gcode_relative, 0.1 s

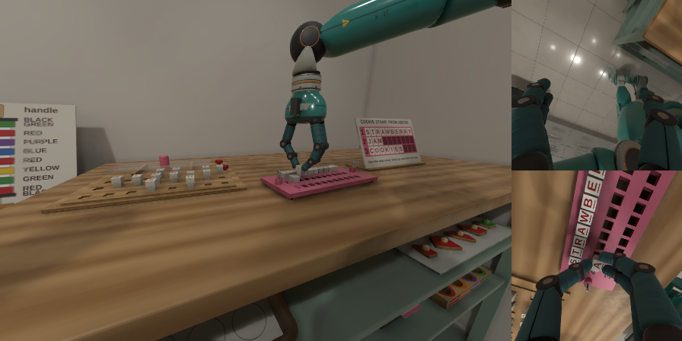R 354 -414 57, -1 1 -100, -100 -1 1, 11, tips 0 -15 145, 12 11 145, -12 15 147. L 288 332 258, 0 0 -100, 0 -100 0, 126, tips 0 75 145, 12 -74 147, -12 -74 147. Base. Head -46 14. Camera 162 -67 133, 68 -70 -24, -72 -70 0

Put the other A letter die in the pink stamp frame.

T1 G91 G1 X-0.4 Y-0.4 Z-2.2 A0.0 B0.0 C0.0 S0.0
